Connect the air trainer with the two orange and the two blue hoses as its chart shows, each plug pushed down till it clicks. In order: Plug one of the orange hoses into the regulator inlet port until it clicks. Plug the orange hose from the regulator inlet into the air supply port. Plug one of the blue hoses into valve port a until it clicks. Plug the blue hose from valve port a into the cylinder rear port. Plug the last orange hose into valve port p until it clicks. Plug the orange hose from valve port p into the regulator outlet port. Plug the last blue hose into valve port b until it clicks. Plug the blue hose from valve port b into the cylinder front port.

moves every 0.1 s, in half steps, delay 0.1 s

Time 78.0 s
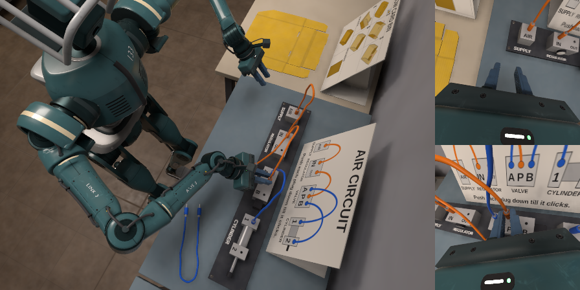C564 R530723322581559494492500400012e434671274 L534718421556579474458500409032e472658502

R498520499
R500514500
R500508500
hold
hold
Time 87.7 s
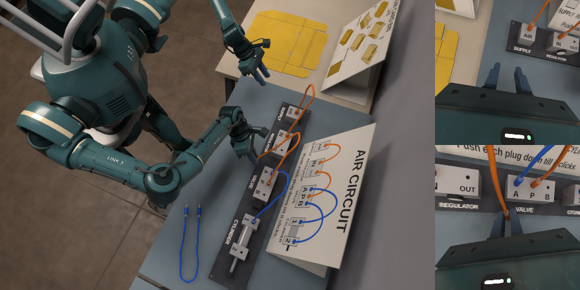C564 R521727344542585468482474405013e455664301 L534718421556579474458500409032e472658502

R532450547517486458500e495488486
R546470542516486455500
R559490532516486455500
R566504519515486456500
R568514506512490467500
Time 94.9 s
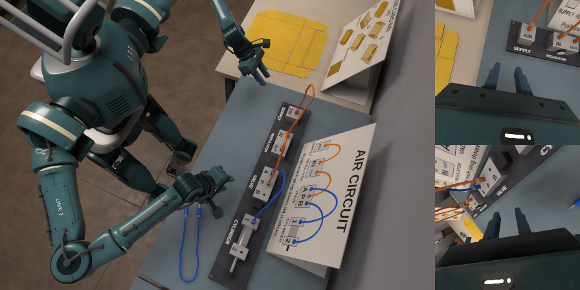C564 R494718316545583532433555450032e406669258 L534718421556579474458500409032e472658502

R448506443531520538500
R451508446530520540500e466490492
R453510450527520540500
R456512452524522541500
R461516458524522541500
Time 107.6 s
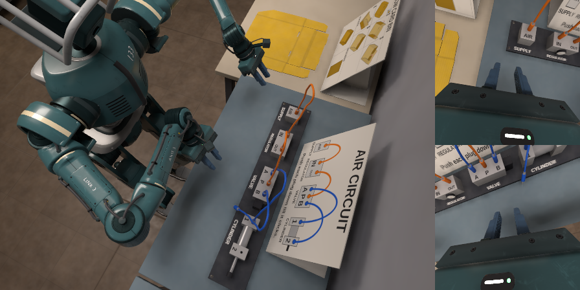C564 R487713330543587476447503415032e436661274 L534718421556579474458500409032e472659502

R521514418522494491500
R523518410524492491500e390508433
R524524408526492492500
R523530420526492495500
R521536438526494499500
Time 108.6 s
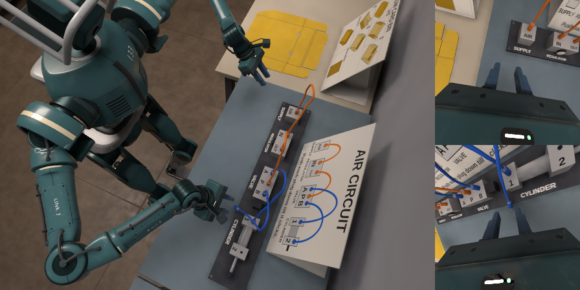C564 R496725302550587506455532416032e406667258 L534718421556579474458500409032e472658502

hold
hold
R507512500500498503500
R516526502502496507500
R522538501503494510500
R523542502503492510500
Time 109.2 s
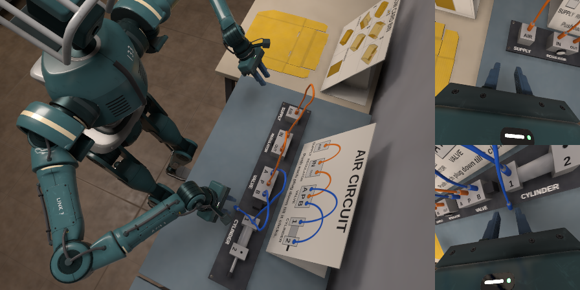C564 R499730302546589508456531416032e410669260 L534718421556579474458500409032e472658502

R520544503502492507500e532508514
R516544505501496506500e528510513
R513536502
R508528503
R504520501
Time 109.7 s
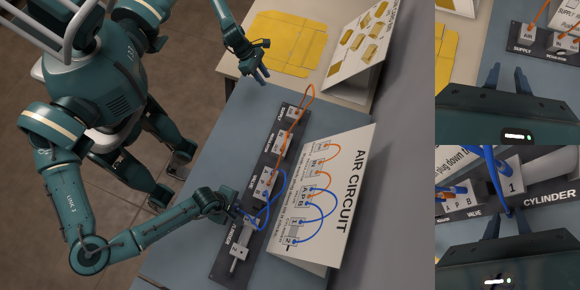C564 R503740303541590511458529414032e416672263 L534718421556579474458500409032e472658502

R504512501
R503506500
hold
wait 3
R500504500500500500468
hold
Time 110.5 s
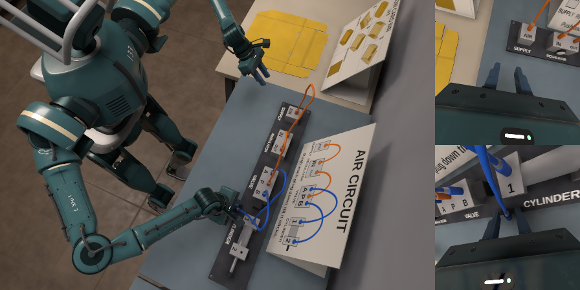C564 R503742303541591510457529414030e416673263 L534718421556579474458500409032e472658502

hold
hold
hold
hold
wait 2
R498482499
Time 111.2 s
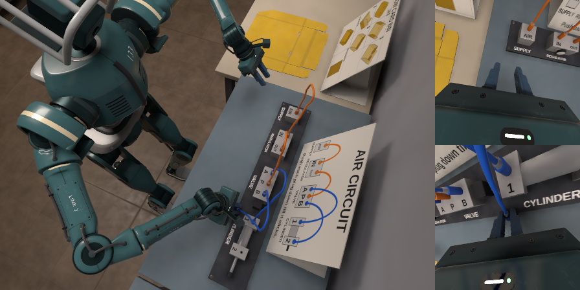C564 R503742303541590510458529414012e416673263 L534718421556579474458500409032e472658502

R497462498
R492442487497500498500
R484432475490500493500
R473428452481502488500
R469432432473504482500
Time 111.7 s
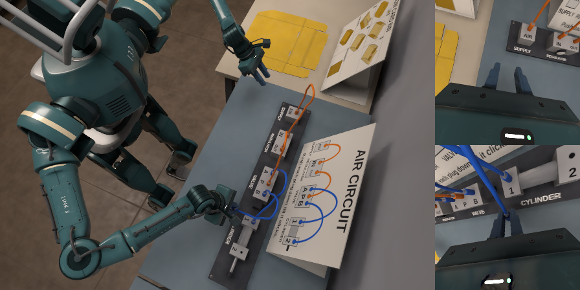C564 R500729299545589506459527413012e412669260 L534718421556579474458500409032e472658502

R472448414468504476500e430474477
R482468404465504474500e433482482
R505488404462504474500
R528502413464504475500
R542512431472504481500
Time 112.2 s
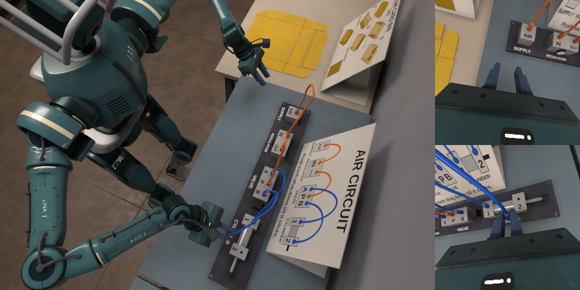C564 R498720273564573476459506409012e396665255 L534718421556579474458500409032e472658502

R547516450482502487500
R542516471490502493500
R529514484
R516508492
hold
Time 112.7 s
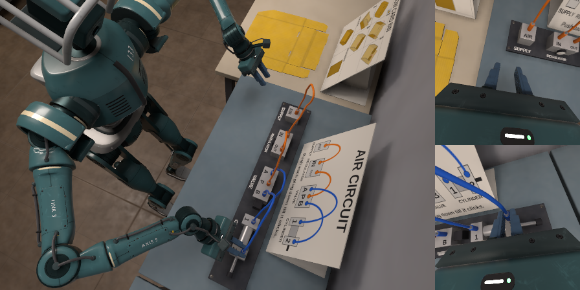C564 R507723266568566468458500409012e401668257 L534718421556579474458500409032e472658502

hold
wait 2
R495508504
R491514506
R492518504
R496514502
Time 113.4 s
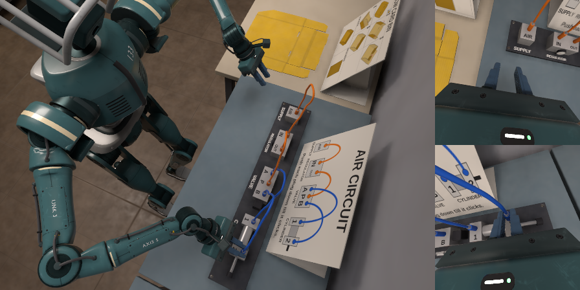C564 R506725266568566468458500409012e401669257 L534718421556579474458500409032e472658502

R499508502
hold
hold
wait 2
R501504498
R501508498
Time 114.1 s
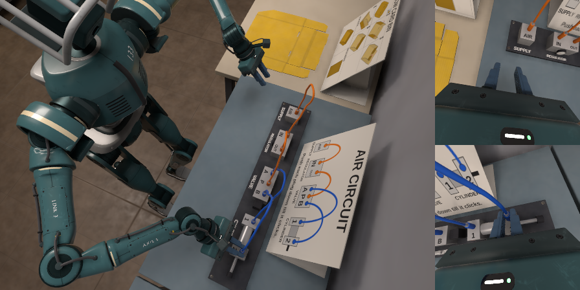C564 R505727266568566468458500409012e401670257 L534718421556579474458500409032e472658502

R501512498
R500514500
R500514500
R500520500502500501500
R500522500
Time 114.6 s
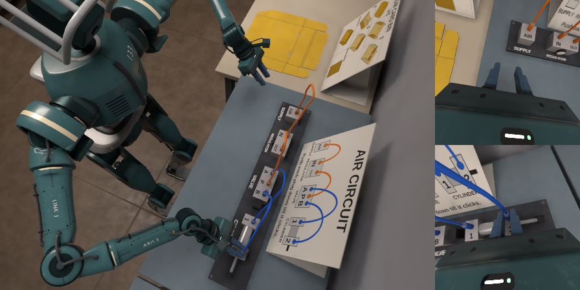C564 R506729266568566468458500409012e401671257 L534718422556579474458500409032e472658502

R500526500
R500526500
R500530500
R498536499
R497540500
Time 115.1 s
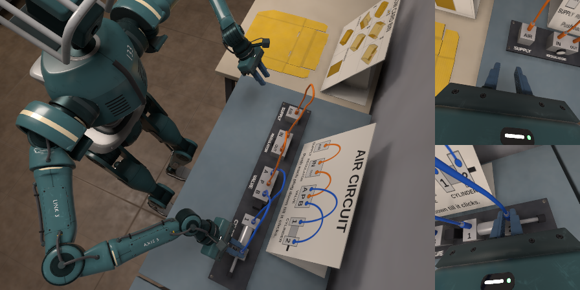C564 R505730266569565468458500409012e401673258 L534718422556579474458500409032e472658502

R497538500
hold
hold
R498524499
R498512499
R500504500
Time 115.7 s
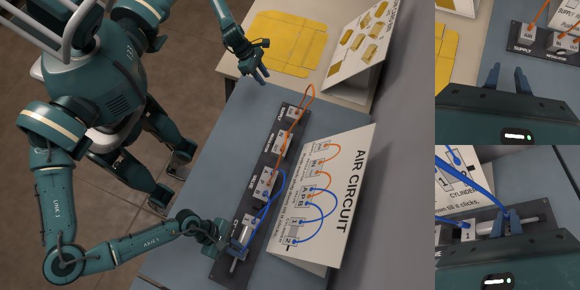C564 R505731266569565468458500409012e401673258 L534718422556579474458500409032e472658502

hold
hold
hold
hold
R498504499499500502520
hold
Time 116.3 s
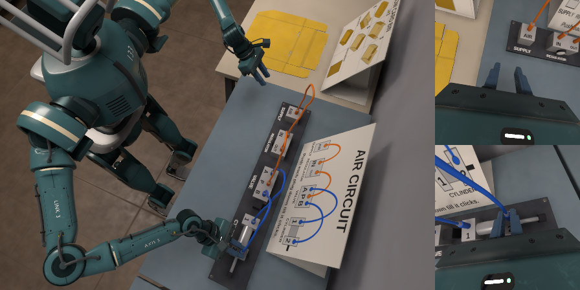C564 R505732266568566468458500409019e401673258 L534718421556579474458500409032e472658502

R500500500
hold
R495492504
R481480508
R464466515502500501500
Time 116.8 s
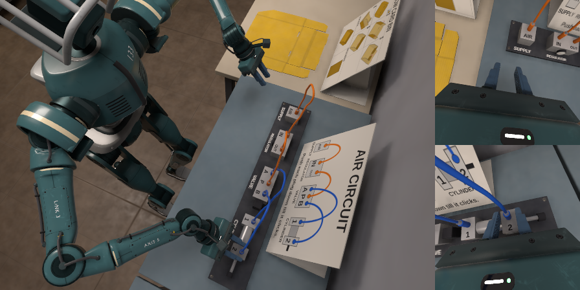C564 R504730267568566468458499409032e400672257 L534718421556579474458500409032e472658502

R446456525503500502500
R430452533504500508500
R417452538506500515500
R406458542509500522500e449462492
R399468544512500527500
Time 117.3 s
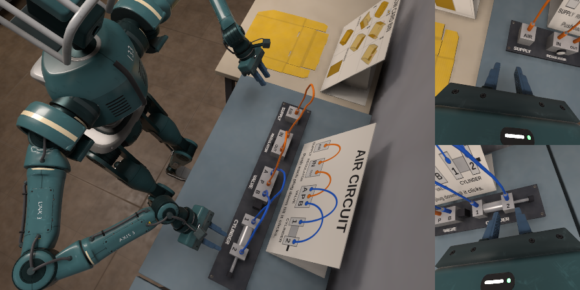C564 R484718276561574472458500409032e387664254 L534718421556579474458500409032e472658502

R407480540513500530500
R424490535513500530500
R449496524509500522500
R477500510504500511500
R494502501502500504500
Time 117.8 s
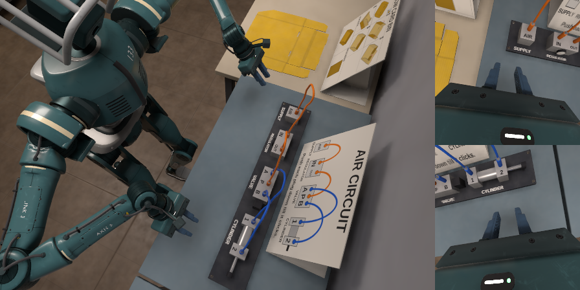C564 R468715283545587479458500409032e380661254 L534718421556579474458500409032e472658502

hold
hold
hold
hold
hold
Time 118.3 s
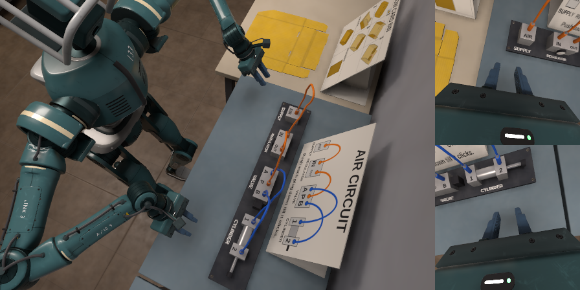C564 R468715283545587479458500409032e380661254 L534718421556579474458500409032e472658502

hold
hold
hold
hold
hold
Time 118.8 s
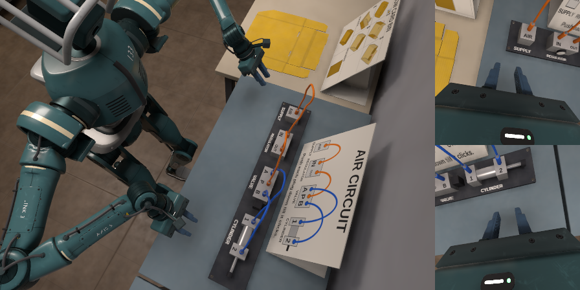C564 R468715283545587479458500409032e380661254 L534718421556579474458500409032e472658502

done
